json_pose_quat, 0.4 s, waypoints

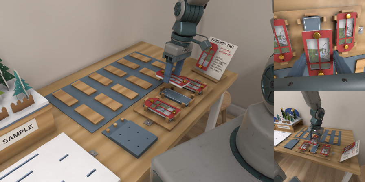R 459 -57 86, -2 18 -98, -34 92 17, 57. Base. Camera -57 378 496, 71 -40 -58, -49 -87 1
{"arm": {"position": [0.459, -0.057, 0.086], "rotation": [0.008, -0.173, 0.981, 0.090], "gripper": 0.057}, "base": [0.000, 0.000, 0.000]}

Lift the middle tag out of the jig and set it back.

{"arm": {"position": [0.439, -0.066, 0.057], "rotation": [0.002, -0.173, 0.985, 0.017], "gripper": 0.054}}
